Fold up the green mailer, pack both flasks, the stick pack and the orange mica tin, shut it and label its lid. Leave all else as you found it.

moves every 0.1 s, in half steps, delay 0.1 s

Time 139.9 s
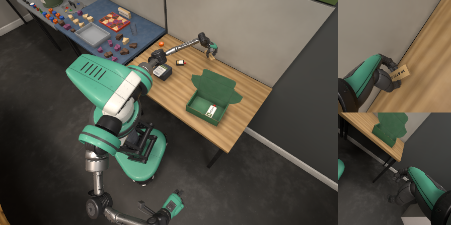C561 R495743262509599511564486575047t515516625i523578625m506578625r490540566l479539560e408732254 L571748523498600505410500456031t515477624i524432626m506431625r490457556l478458551e473719488

B432504501
B435503501
B442503502
B449502502
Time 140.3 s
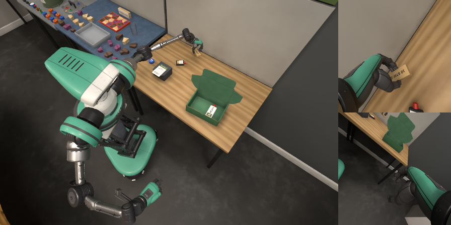C561 R467743275509599511564486575047t515516625i523578625m506578625r490540566l479539560e378732268 L541748536498600504411500455031t515478624i524432626m506431625r490457556l478458551e441719502

B458502501
B468502500
B479502500
hold
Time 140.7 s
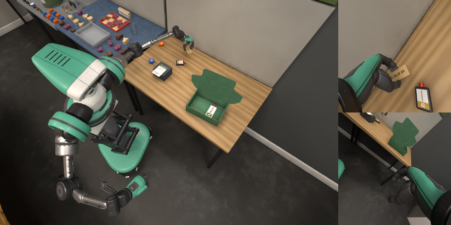C561 R454743281509599511564486576047t515516625i523578625m506578625r490540566l479539560e365732273 L528747542498600504411500455031t515478624i524432626m506431625r490457556l478458551e428719507

hold
hold
hold
hold
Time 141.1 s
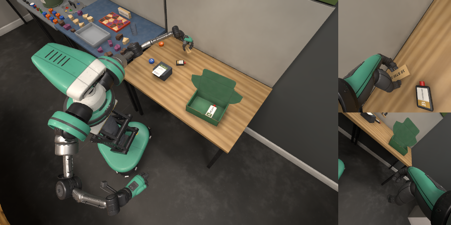C561 R455744281508599511564486576047t515516625i523578625m506578625r490540566l479539560e365732274 L529748542498600505411500455031t515477624i524432626m506431625r490457556l478458551e428719508

hold
hold
hold
hold
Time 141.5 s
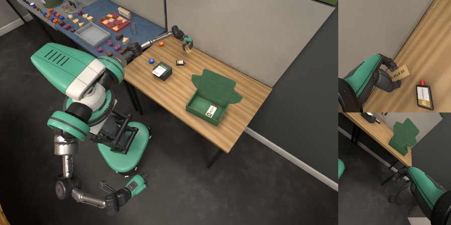C561 R454743281509599511564486576047t515516625i523578625m506578625r490540566l479539560e364732274 L528748542498600504411500455031t515478624i524432626m506431625r490457556l478458551e428719508

L500500500
hold
L496498480500504500500
L486498439500510500500
L477500404500516500500
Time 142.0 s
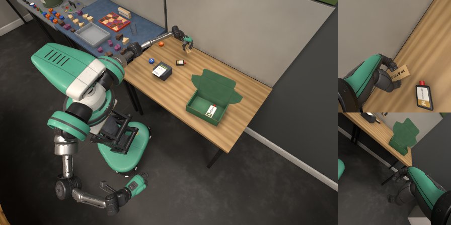C561 R454743281509599511564486576047t515516625i523578625m506578625r490540566l479539560e364732274 L528748539498600505410500457031t515477624i524432626m506431625r490457556l478458551e426722507

L473500393500518500500
L473498391498518501500
L473500391498518501500
L475500390498520501500e480522496
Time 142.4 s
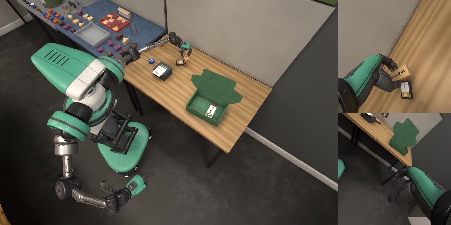C561 R454743281509599511564486576047t515516625i523578625m506578625r490540566l479539560e365732274 L523748517499600505405501468031t515477624i524432626m506431625r490457556l478458551e420731505

L474500389499520503500e482514497
L474500389499520503500e489512497
L474500389498520501500e492510496
L475502390498520501500
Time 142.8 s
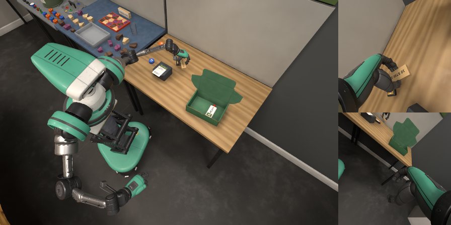C561 R454743281509599511564486576047t515516625i523578625m506578625r490540566l479539560e365733274 L517748495499600506402500482031t515477624i524432626m506431625r490457556l478458551e417734505

L476500390498520501500
L476500390498518501500
L475498390498518501500
L475498390498520501500
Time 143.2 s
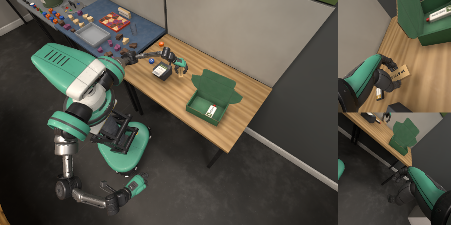C561 R454743281509599511564486576047t515516625i523578625m506578625r490540566l479539560e365732274 L512748472500600506400500495031t515477624i524432626m506431625r490457556l478458551e419734504

L475500390498520501500
L479500391498520501500e535470503
L485500389498520501500e546454506
L499498395498520501500e559446500
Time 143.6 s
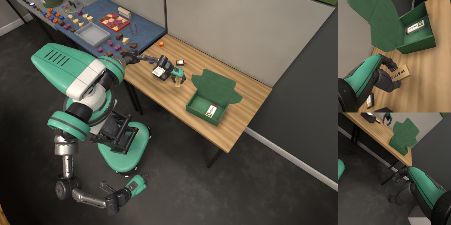C561 R454743281509599511564486576047t515516625i523578625m506578625r490540566l479539560e364732274 L508748453501600506400500507031t515477624i524432626m506431625r490457556l478458551e423731505

L521500409498520501500e566468483
L540500424498520501500t502488498i500507499m499506498e567510459
L564500433498520501500e568542438
L585500438497520499500
